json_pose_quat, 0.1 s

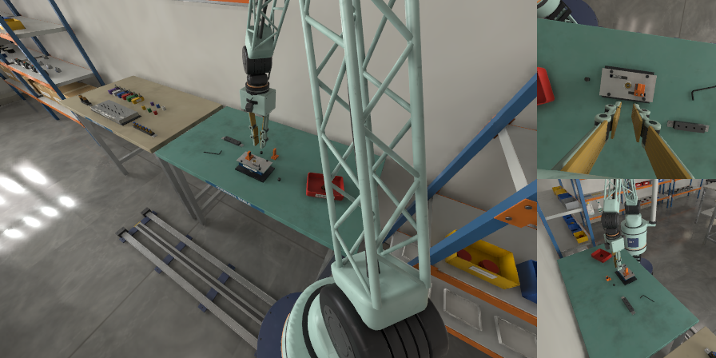R 757 -36 137, 0 1 -100, 79 61 0, 27. Base. Head -21 48. Camera 54 182 686, 63 -24 -74, -35 -94 0
{"arm": {"position": [0.757, -0.036, 0.137], "rotation": [0.003, -0.441, -0.898, -0.003], "gripper": 0.027}, "base": [0.000, 0.000, 0.000], "head": [-0.359, 0.834]}

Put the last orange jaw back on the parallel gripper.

{"arm": {"position": [0.771, -0.086, 0.113], "rotation": [0.001, -0.441, -0.897, -0.001]}}
